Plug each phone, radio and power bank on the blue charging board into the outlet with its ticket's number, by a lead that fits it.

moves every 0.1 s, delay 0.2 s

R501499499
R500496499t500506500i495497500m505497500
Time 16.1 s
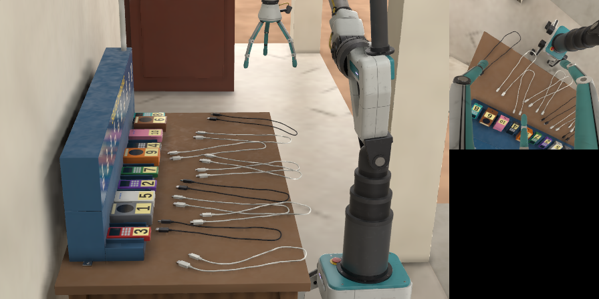C524 R540686868500600500507500400175t500404700i583548700m417548700e598619935

R497491498t500512500i490494500m510494500
R497490498t500511500i490494500m510494500
Rt500511500i491495500m509495500
Rt500511500i490495500m510495500
R501498499t500511500i491495500m509495500
Rt500511500i491495500m509495500
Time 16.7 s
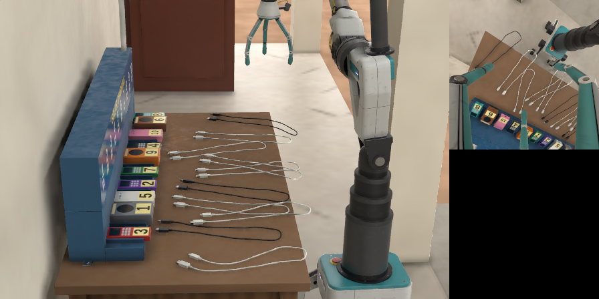C524 R539684868500600500507500400150t500419700i571541700m429541700e598617934

Rt500511500i491494500m509494500
Rt500511500i491494500m509494500
Rt500511500i490494500m510494500
R502498498t500511500i490495500m510495500
Rt500511500i490495500m510495500
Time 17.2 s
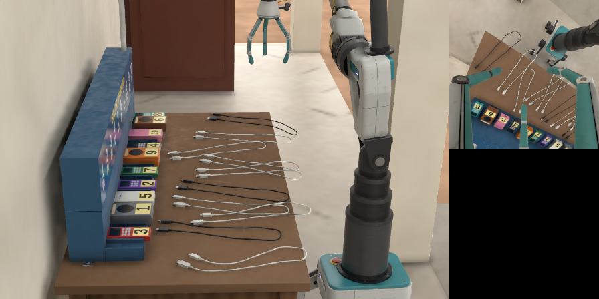C524 R539684868500600500507500400113t500438700i555531700m445531700e598617934

Rt500512500i490494500m510494500
Rt500512500i490494500m510494500
Rt500512500i490494500m510494500
Rt500512500i489494500m511494500
Rt500513500i489494500m511494500
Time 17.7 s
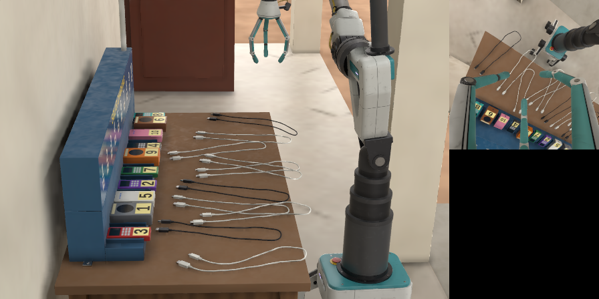C524 R539683868500600500507500400074t500458700i539522700m461522700e598617934

R502498499t500513500i489494500m511494500
R502494499t500506500i489493500m511493500e508492498
R503486499500500501500t500506500i495497500m505497500e516476493
R503477498i495497500m505497500e521461488
R503470498t500506498i494497498m506496498e521455486
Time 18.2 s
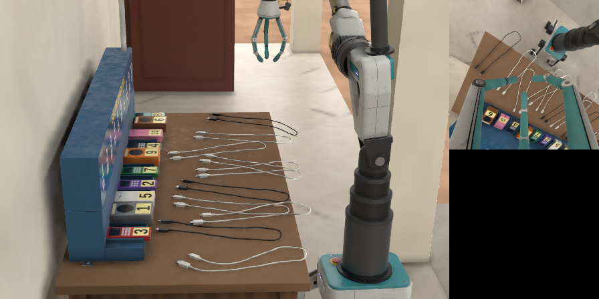C524 R540683868500600500507500400034t500478700i521512700m479512700e599616934

R502467498t500512496i485491495m515491495e519455485
R500468499t500499500i500500501m500500501e515459488
R500470499t500495502i505503502m495503502e512462490
R500473499e510465492
R501476499e508467493
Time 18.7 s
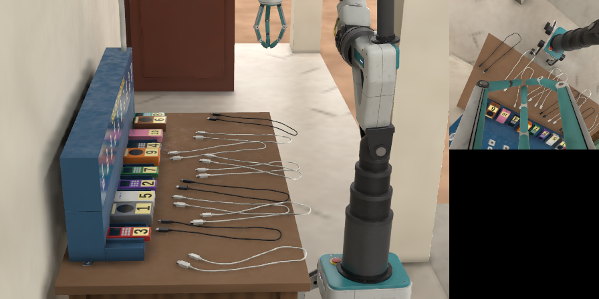C524 R540671868500600500507500400009t500488697i509505697m491505697e608596927

R501475499e508466492
R501474499e508465491
R500474499500500500500e508464490
R500479499e506465490
R500487499e505473491
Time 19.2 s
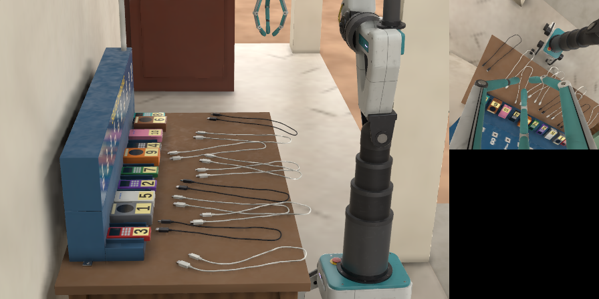C524 R540659868500600500507500400024t500482700i516509700m484509700e611579921

Re504484493
R501498499500500500500
hold
hold
hold
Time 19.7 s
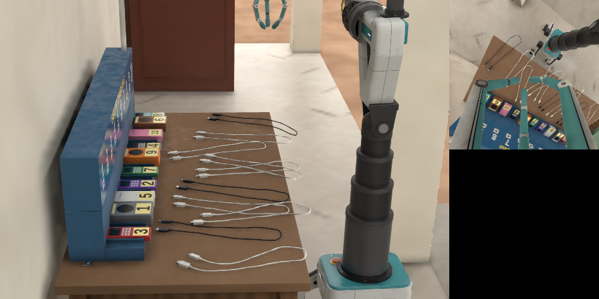C524 R540654868500600500507500400024t500482700i516509700m484509700e613568917

hold
R500499498499499501500
R498500497497497502500e502507508
R496501495493495503500e504510512
R493502493490493505500e506513515
R490503491487491507500e507517520
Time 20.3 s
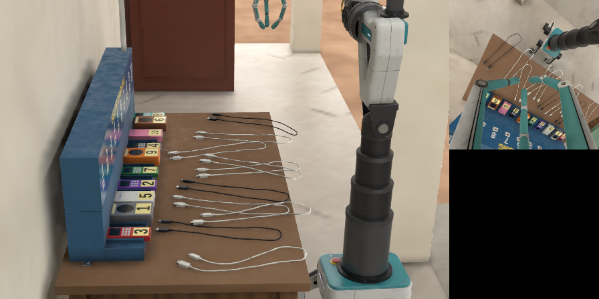C524 R539655867499600497509498400024t500482700i516509700m484509700e613568917

R487503490485489509500e508521523
R483502488483488511500e508525527
R480500487481487515500e509530530
R477498485479486518500e509535532
R474496484478485521500e509540534
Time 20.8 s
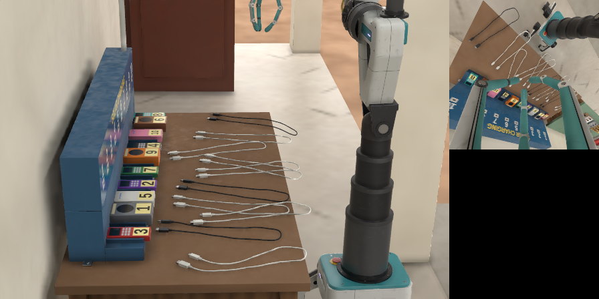C524 R532656862489596475526479406024t500482700i516509700m484509700e616575925

R470493484479485525500e507545534
R467491485479487528500e505549534
R465489486480489531500e503553533
R463487488481491533500e500558532
R461487490483494534500e495562529
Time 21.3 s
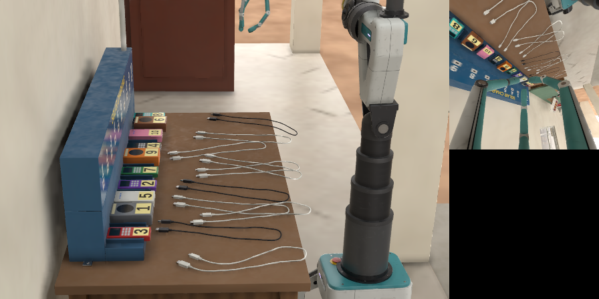C524 R517652854467574442556465424024t500482700i516509700m484509700e619591938

R460488492486498535500e493564526
R459491494489502534500e488565522
R459494495492505533500e484566518
R458500495495508531500e478566513
R458506494499511529500e474566508
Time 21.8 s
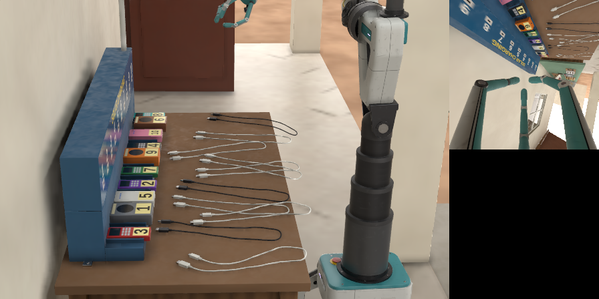C524 R498645850442535426574484435024t500482700i516509700m484509700e616616950

R459512492504513525500
R461519489509515521500
R463525485513516517500e460554494
R469531480517515513500
R475535476521513510500
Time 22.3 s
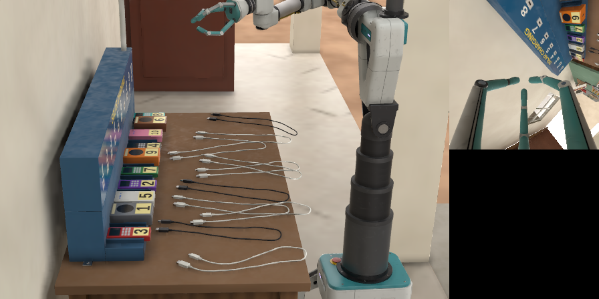C524 R478649849422511438563515424024t500482700i516509700m484509700e604643953

R482542474525512506500
R489547474528510503500
R497550475531507500500
R503553477534504497500
R508554482535502496500
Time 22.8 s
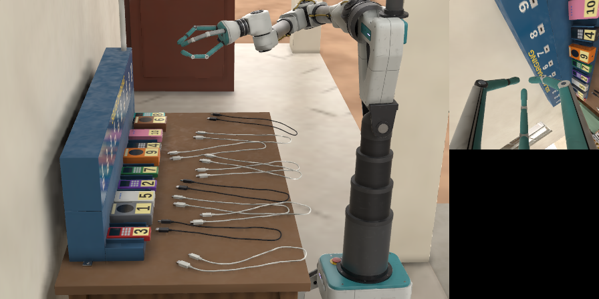C524 R467668840411519458546549426024t500482700i516509700m484509700e583663946

R512553487536501495500e471507482
R515551494535500494500
R517547499534499493500
R517543503532498493500
R517537506529497493500
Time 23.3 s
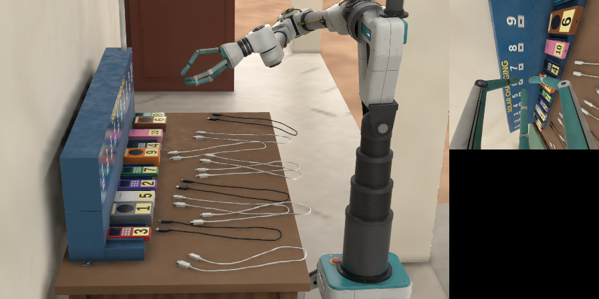C524 R471694836413543477549577459024t500482700i516509700m484509700e568670937

R516531507525497493500
R515525507521498494500e491497495
R512518506517498495500
R509512505512498497500
R506507503507499498500
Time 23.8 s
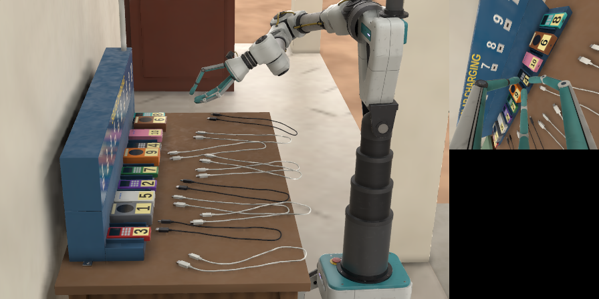C524 R478710840419558493558581494024t500482700i516509700m484509700e561671932

hold
R502500499
R501499499501500500500
hold
hold
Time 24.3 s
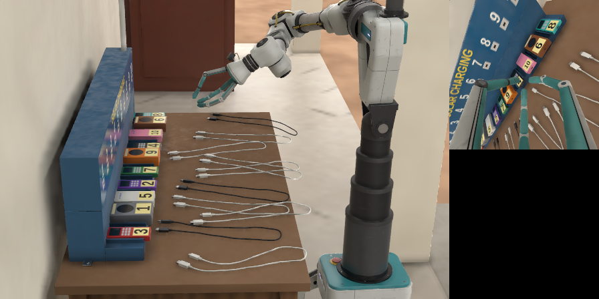C524 R480714841420560498560580501024t500482700i516509700m484509700e559671931

R497508496
R493518494
R489531492500497500500
R486540493500493500500
R486549494500489500500
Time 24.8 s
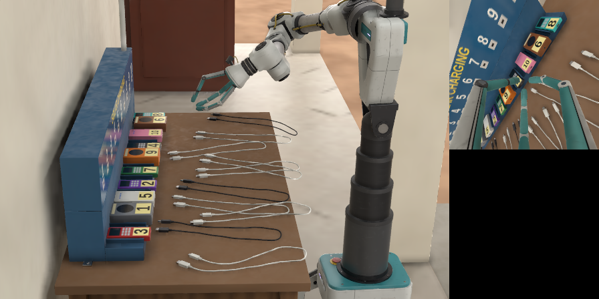C524 R479718840420560498560580502024t500482700i516509700m484509700e559672929

R487553495500487500500
R490551497500486500500
R493547499500487499500
R496537500500491500500
R498527500499494500500
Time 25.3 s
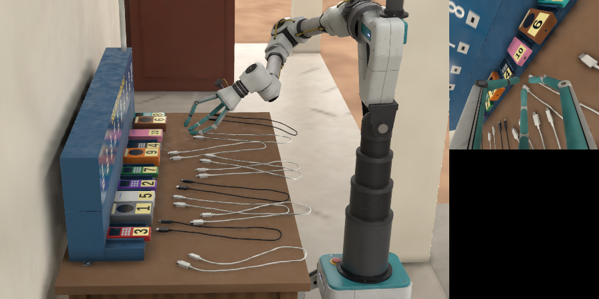C524 R472740837422560485559580512024t500482700i516509700m484509700e562678930

R499516499
R500506499
hold
hold
R494500498
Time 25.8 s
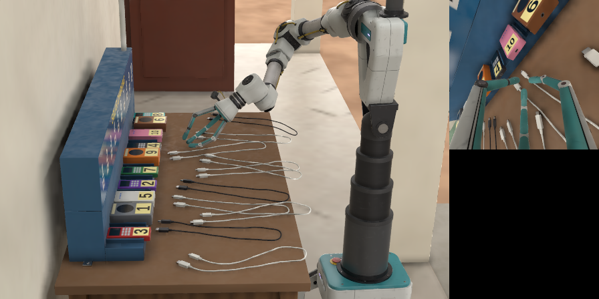C524 R471749837423561479558580516024t500482700i516509700m484509700e565681930

R486502496
R478504495
R475506493
R478510494
R483513495e491504491
R491513498
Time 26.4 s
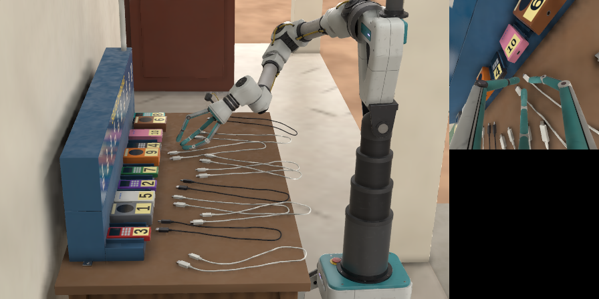C524 R465751836423561479558580516024t500482700i516509700m484509700e562682927

R497510499
R501507499
R502504499
R501502499
hold
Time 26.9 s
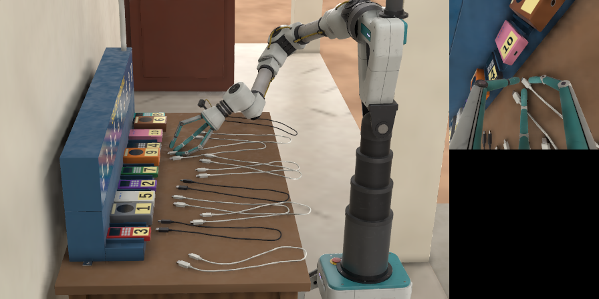C524 R460757835423561479558580516023t500482700i516508699m484509699e559684924

Rm500502501
Ri500503501m499503501
hold
Ri499504501m499504501
hold
Rt500503500i497502501m502501501
R501500499t500503499i496500499m504500499
Rt500508498i490496497m510496497
Rt500512496i484493494m516492494
Rt500512496i484492494m515492494
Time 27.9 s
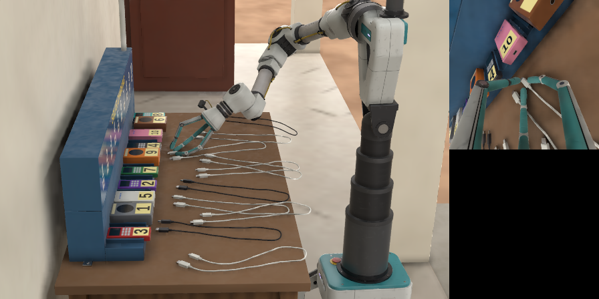C524 R460757835423560479558580516018t500484699i514506699m486507699e559684924

Rt500494503i502503502m498503502
Rt500491504i501505502
R500500500t500498501i494501499m505500499
R501502500t500509497i487494495m513494495
Rt500512496i483491493m518491493
